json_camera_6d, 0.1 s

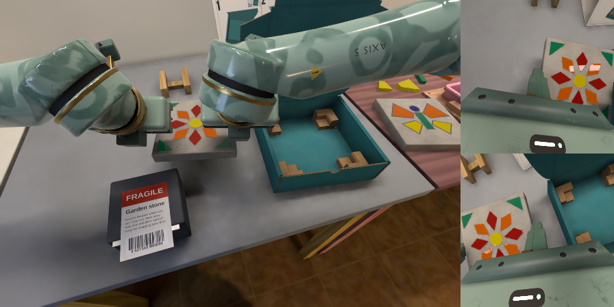R 15 -59 421, 1 6 100, 100 1 -1, 0. L -149 -51 417, -2 6 100, 100 -1 2, 0. Base. Head 0 52. Camera 408, 0 -61 -79
{"right": {"position": [0.015, -0.059, 0.421], "rotation": [0.007, -0.998, 0.061, 1.000, 0.006, -0.012], "gripper": 0.000}, "left": {"position": [-0.149, -0.051, 0.417], "rotation": [-0.010, -0.998, 0.055, 1.000, -0.009, 0.017], "gripper": 0.000}, "base": [0.000, 0.000, 0.000], "head": [0.001, 0.908]}

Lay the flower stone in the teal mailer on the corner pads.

{"right": {"position": [0.002, -0.061, 0.417], "rotation": [0.001, -0.999, 0.049, 1.000, 0.003, 0.030], "gripper": 0.000}, "left": {"position": [-0.138, -0.052, 0.414], "rotation": [0.002, -0.999, 0.046, 1.000, 0.001, -0.025], "gripper": 0.000}, "base": [-0.001, -0.006, 0.003], "head": [0.001, 0.908]}
